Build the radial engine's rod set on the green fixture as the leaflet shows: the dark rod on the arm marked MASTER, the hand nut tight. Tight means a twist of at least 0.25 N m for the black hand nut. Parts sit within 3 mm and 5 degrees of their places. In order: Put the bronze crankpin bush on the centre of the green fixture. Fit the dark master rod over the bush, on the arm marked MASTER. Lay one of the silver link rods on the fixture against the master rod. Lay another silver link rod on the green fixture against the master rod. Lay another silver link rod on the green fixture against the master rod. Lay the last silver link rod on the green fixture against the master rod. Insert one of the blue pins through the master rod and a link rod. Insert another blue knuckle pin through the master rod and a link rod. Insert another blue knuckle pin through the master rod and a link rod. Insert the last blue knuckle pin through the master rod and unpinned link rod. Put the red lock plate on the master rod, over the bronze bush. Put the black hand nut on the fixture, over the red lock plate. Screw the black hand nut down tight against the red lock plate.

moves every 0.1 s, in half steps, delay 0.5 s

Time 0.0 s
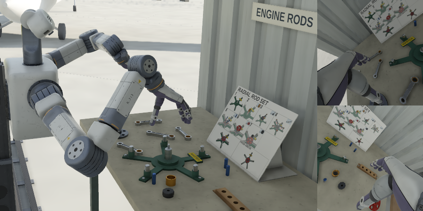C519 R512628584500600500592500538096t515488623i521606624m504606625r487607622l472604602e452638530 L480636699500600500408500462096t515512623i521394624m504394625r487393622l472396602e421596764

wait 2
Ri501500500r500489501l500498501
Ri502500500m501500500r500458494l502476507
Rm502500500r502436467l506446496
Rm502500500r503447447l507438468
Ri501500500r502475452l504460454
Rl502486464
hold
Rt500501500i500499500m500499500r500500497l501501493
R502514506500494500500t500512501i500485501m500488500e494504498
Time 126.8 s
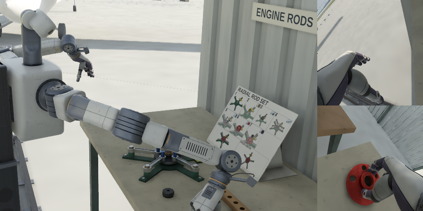C519 R543697531500600500432500426044t515518624i524576625m506576625r490540562l479539557e482622552 L406652803500600500448500414096t515512623i521394624m504394625r487393622l472396602e311621774

R489424553500506500500r500501498l500501498
R482432583500508500500
R476454607500510500500
R474474617500512502500t502529492r499501499l500501499
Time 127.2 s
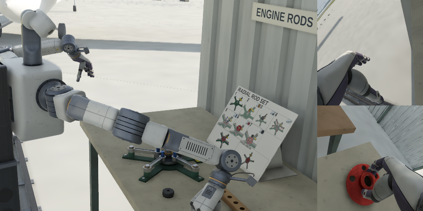C519 R543696531500600500432500426044t515517624i524576625m506576625r490540559l479539554e482622552 L406652803500600500448500414096t515512623i521394624m504394625r487393622l472396602e311621774

R474484621502512502500
R474486619502512502500e519486523
R472486621502512500500e524478529
R472486621500512500500e524472533
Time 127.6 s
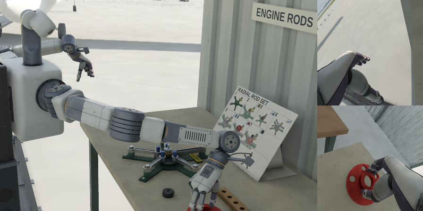C519 R541683542500600500430500429044t515517624i524576625m506576625r490541557l479540552e479619549 L406652803500600500448500414096t515512623i521394624m504394625r487393622l472396602e311621774

R472486621500512500500
R473486623502512502500
R474486621502512502500
R473486623502512502500
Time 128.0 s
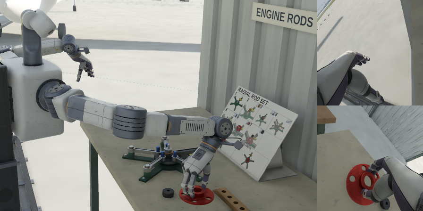C519 R536680565500600500424500434044t515518624i524576625m506576625r490542556l478541551e481618551 L406652803500600500448500414096t515512623i521394624m504394625r487393622l472396602e311621774

R471486623502512500500
R472486621502512500500e531480562
R472486621500512500500
R474484621500512500500
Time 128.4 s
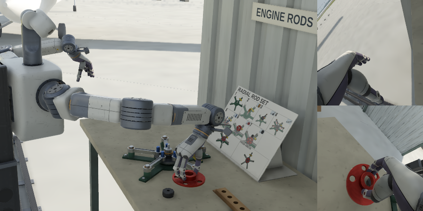C519 R531677588500600500420500440044t515518624i524576625m506576625r490542556l478541551e486613558 L406652803500600500448500414096t515512623i521394624m504394625r487393622l472396602e311621774

R474484621502512502500
R474484621502512502500
R474484619502512500500
R474492617502510500500e518490583
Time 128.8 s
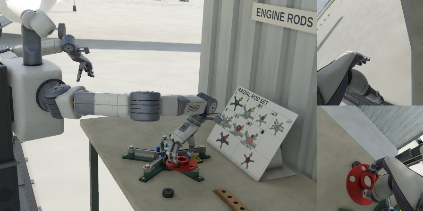C519 R526675611500600500415500447044t515518624i524576625m506576625r490542556l478541551e492611568 L406652803500600500448500414096t515512623i521394624m504394625r487393622l472396602e311621774

R474502615502510500500e515494587
R479522593500510500500
R487544559
R495546524
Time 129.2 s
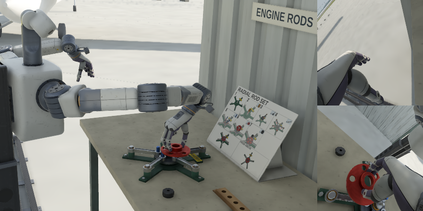C519 R521672634500600499411499454044t515518624i524576625m506576625r490542556l478541551e497608583 L406652803500600500448500414096t515512623i521394624m504394625r487393622l472396602e311621774

R498528504
hold
hold
hold
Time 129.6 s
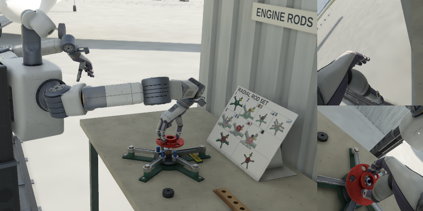C519 R516673654500600499408500460044t515518624i524576625m506576625r490542556l478541551e501607599 L406653803500600500448500414096t515512623i521394624m504394625r487393622l472396602e311621774

hold
hold
R498506500
R496514500500498500500
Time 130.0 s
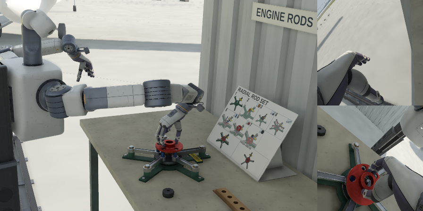C519 R516679656500600500408500460044t515518624i524576625m506576625r490542556l478541551e501610602 L406652803500600500448500414096t515512623i521394624m504394625r487393622l472396602e311621774

R496520500
R498522500
R498524500500498498500t501529492r500501500l500501500
R500526500500496498500
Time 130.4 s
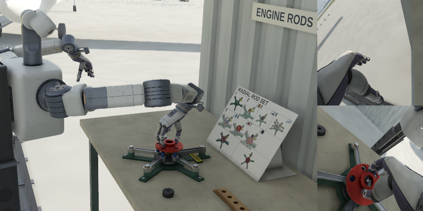C519 R516679656500600500408500460044t515518624i524576625m506576625r490542556l478541551e501610601 L406652803500600500448500414096t515512623i521394624m504394625r487393622l472396602e311621774

R500516500
hold
hold
Rt501522495i499488498m500490497
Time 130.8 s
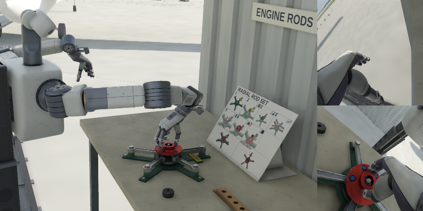C519 R515683656500600500409500459043t515518624i524576625m506576625r490542556l478541551e502612602 L406652803500600500448500414096t515512623i521394624m504394625r487393622l472396602e311621774

Rt500507499i500496499m500496499
Rt500499500i500501500m500501500
Rt500497500i500503500m500503500
Rt500495500i500505500m500505500
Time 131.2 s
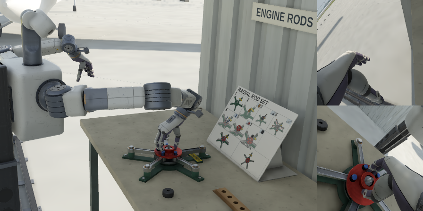C519 R515685656501600500409500458043t514518624i524576625m506576625r490543556l478542551e502613602 L406652803500600500448500414096t515512623i521394624m504394625r487393622l472396602e311621774

Rt500492500i500508500m500508500r500499502l501498502
Rt501494500i500505500m500505500r500498506l500499503
Rt501498500i500502500m500502500r500499505l500499504
Rr500499503l500499503
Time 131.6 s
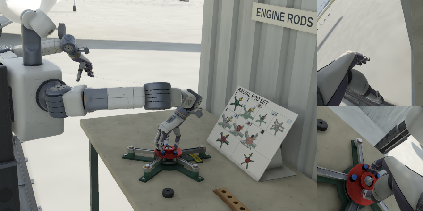C519 R515685656501600500409500458047t514516624i524577625m506577625r490543556l478542551e502613602 L406652803500600500448500414096t515512623i521394624m504394625r487393622l472396602e311621774

R500486498r500500502l501498504
R500460496500498500500r500500502
R501446482500488500500t500504500i500498500m500499500r500500504l501499503
R500452462500474500500t501513499i499494500m500494499r500500502l501500501
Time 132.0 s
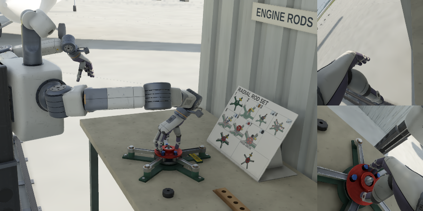C519 R515685656501600500409501458061t515509624i524584625m506584625r490541560l478541553e502613602 L406652803500600500448500414096t515512623i521394624m504394625r487393622l472396602e311621774

R499470442500464502500t500507500i500497500m500497500r500499502l501500501
R500488434500460502500t500499500i500499500m500499500r500500501l500500501e492484458
R500500432498458500500
R500506434498458500500i500501500r500500501
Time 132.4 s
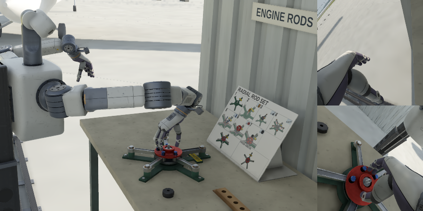C519 R516681655501600500410501457059t515510624i524584625m506584625r490541563l478539558e502612601 L406653803500600500448500414096t515512623i521394624m504394625r487393622l472396602e311621774

R500506434498458500500
R500506434500460500500t500499500
R500504432500460500500
R500504432500458500500
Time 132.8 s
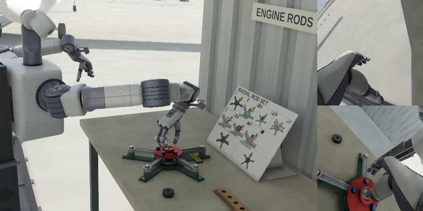C519 R515676644500600500422500437050t515516624i524580625m506580625r490540565l479539559e500608594 L406652803500600500448500414096t515512623i521394624m504394625r487393622l472396602e311621774

R500504432500458500500
R500506434500458500500
R500504434498460500500
R498506434498460502500
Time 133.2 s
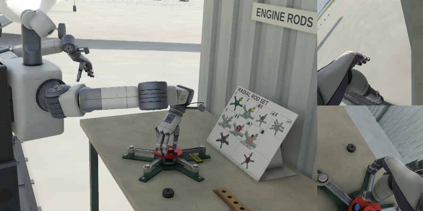C519 R515677632500600500443500418053t515513624i524581625m506581625r490540566l478539560e498607585 L406653803500600500448500414096t515512623i521394624m504394625r487393622l472396602e311621774

R498504434498460500500
R500506434500458500500
R500504434500458500500
R500504434500458500500
